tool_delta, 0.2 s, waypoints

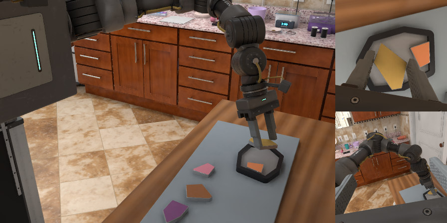R -156 76 675, 70 7 71, 72 -7 -69, 110. L 258 494 797, 24 91 -33, -80 -1 -60, 49. Camera 570, 0 46 89, 100 0 0

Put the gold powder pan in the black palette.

R499501498500500500500 L483481509495499513497
